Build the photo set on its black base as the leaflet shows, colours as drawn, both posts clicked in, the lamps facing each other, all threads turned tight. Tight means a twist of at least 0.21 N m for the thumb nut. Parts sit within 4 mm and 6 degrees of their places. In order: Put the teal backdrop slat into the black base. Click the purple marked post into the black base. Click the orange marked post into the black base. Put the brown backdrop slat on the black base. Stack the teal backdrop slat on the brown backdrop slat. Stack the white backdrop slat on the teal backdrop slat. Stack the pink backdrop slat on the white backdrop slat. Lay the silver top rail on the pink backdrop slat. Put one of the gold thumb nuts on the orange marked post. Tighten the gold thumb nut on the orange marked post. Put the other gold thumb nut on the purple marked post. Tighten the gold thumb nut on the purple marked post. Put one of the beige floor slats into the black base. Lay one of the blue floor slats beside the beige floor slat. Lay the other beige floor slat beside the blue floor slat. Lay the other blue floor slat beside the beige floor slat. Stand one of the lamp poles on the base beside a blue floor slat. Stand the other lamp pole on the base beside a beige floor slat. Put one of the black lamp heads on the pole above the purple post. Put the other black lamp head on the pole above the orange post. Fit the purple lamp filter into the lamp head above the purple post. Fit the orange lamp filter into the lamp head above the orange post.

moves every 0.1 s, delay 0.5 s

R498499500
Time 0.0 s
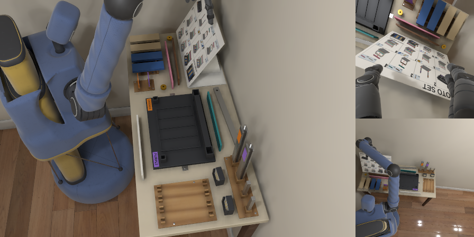C554 R525720563499600500455499589152t500408677i515590678m485590678e454647474

hold
R499499501
R499499501e506499499
Re508497496
Re509496494
Re509496494
Re510495493
Re512494492
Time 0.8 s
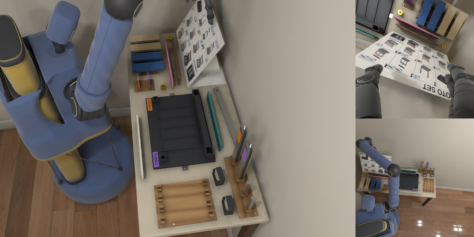C554 R525720563499600500455499589152t500408677i515590678m485590678e455647474

Re513494492
Re514493491
Re515492491
Re515491491
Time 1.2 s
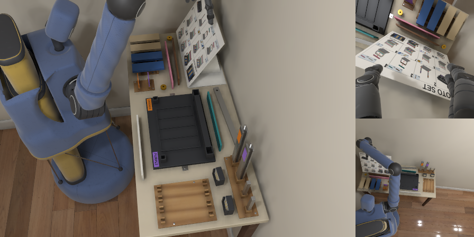C554 R525720563499600500455500589152t500408677i515590678m485590678e457645472

R498500501e515491491
Re516490491
Re517490491
Re517490491
